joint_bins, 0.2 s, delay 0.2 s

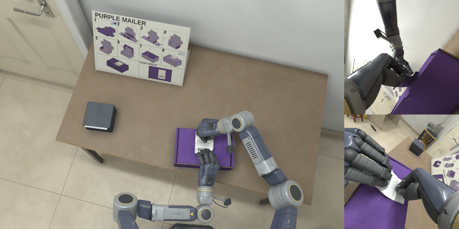R joints 10 71 -61 47 89 -78 -55, 584 2 874, -8 1 -100, 9 100 0, 0, tips 14 45 122, 24 44 124, 5 49 123, -13 50 121, -28 53 110. L joints 18 44 -107 94 -57 -87 77, 519 -8 899, 88 22 -43, -48 31 -82, 0, tips 15 -39 124, 21 -52 125, 4 -52 125, -12 -51 121, -27 -51 109. Torso joints 521. Base. Camera 216 104 2279, 31 3 -95, 7 -100 -1

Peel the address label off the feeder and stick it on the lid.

128 128 128 128 128 128 128 1 128 128 128 128 128 128 128 128 128 128 128 128 128 128 128 128 128 128 128 128 128 128 55 128 133 128 128 126 128 128 126 128 128 124 129 128 124 128 128 128 128 128
